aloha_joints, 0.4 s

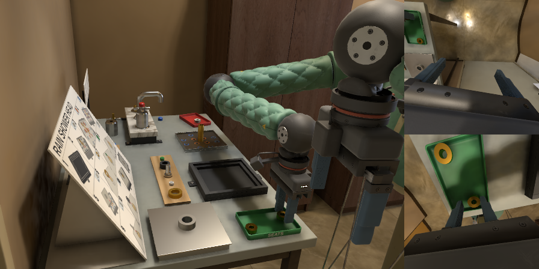R joints 77 11 -89 118 78 -95 -84, 503 180 28, 0 0 -100, 17 -98 0, 37. L joints 96 82 -79 125 -80 104 -136, 560 469 252, 0 0 -100, 0 100 0, 110. Torso joints 623. Base. Camera 784 811 493, -10 -92 -38, -99 9 5
[1.679, 1.435, -1.374, 2.181, -1.389, 1.810, -2.372, 1.00, 1.352, 0.200, -1.546, 2.059, 1.359, -1.652, -1.470, 0.34, 0.623, 0.000, 0.000, 0.000]

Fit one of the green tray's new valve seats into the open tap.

[1.679, 1.435, -1.374, 2.181, -1.389, 1.810, -2.372, 1.00, 1.349, 0.206, -1.548, 2.061, 1.359, -1.652, -1.473, 0.34, 0.623, 0.000, 0.000, 0.000]
